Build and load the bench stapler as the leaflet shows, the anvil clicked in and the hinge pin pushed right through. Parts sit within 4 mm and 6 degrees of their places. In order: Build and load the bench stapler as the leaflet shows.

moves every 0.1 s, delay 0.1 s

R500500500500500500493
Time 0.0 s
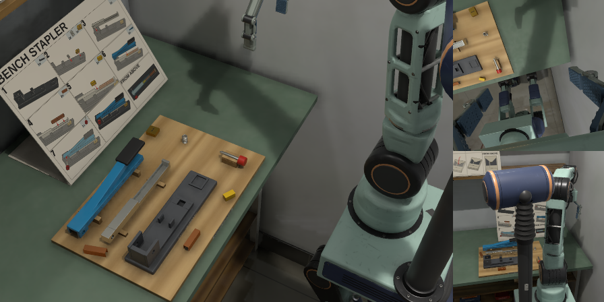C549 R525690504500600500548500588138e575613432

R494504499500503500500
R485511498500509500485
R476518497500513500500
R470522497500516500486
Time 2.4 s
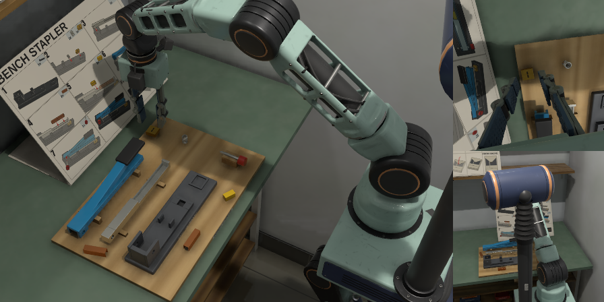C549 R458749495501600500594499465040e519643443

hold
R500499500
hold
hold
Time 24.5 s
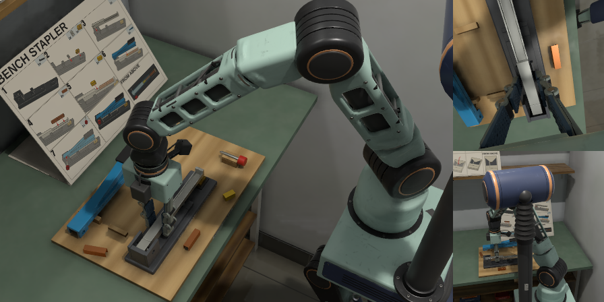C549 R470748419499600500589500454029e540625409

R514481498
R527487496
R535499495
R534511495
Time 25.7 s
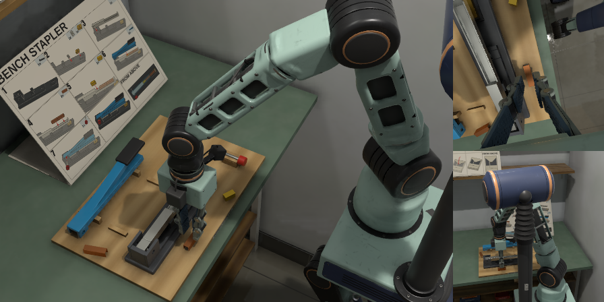C549 R486750417499600500588500453020e550620410

R501514499
R501510500
R500505500
R500502500
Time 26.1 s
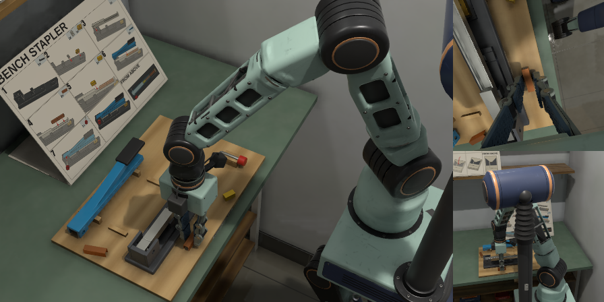C549 R487755417500600500588500453020e547621409

hold
R500500500501500500480
hold
R500500500500500500500
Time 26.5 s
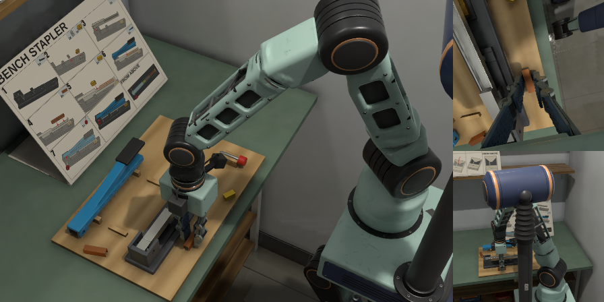C549 R487755417500600500588501453017e547622409

R500500500
hold
hold
hold
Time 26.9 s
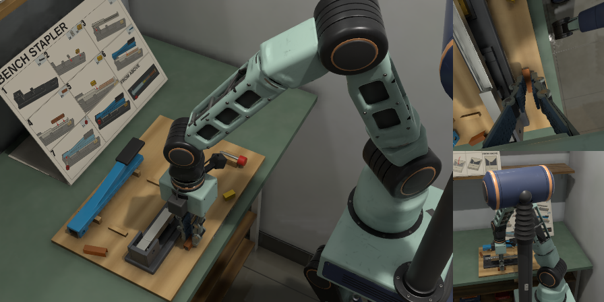C549 R487755417500600500588500453012e547622409

hold
R500488500
R500475503
R500466512
R499464523
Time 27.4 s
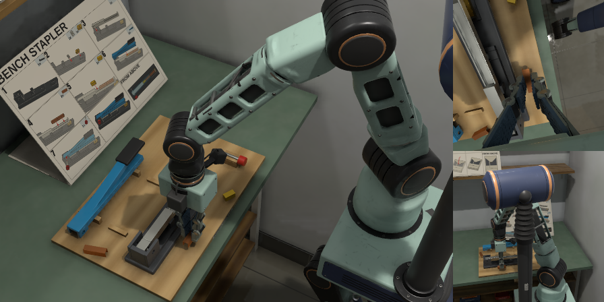C549 R487750417499600500588501453011e550620410

R499472535
R500483546500499499500
R500494550
R500500548
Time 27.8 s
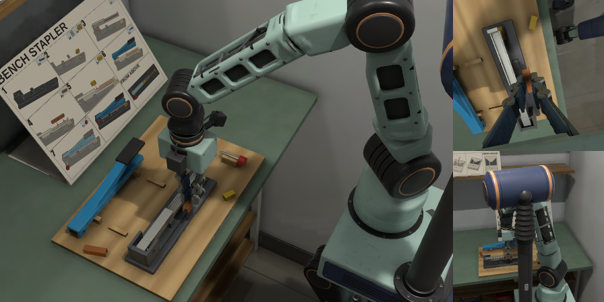C549 R486738431499600500589500453011e556617416

R499506539
R499508526
R500506513
hold
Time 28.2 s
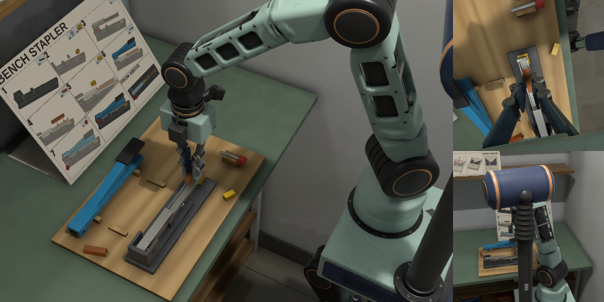C549 R486740448500600499589500454011e551619420

hold
hold
R500504500
R500507500
